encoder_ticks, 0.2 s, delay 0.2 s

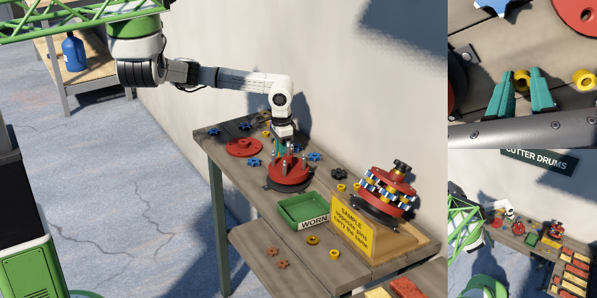R joints -56 64 98 92 -63 -84 -29, 779 25 13, 0 0 -100, 18 98 0, 24. Torso joints 513. Base. Camera -23 -1310 990, 34 78 -52, 90 -44 -7
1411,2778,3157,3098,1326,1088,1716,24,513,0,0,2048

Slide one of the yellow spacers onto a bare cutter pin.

1410,2788,3146,3114,1315,1072,1708,13,513,0,0,2048
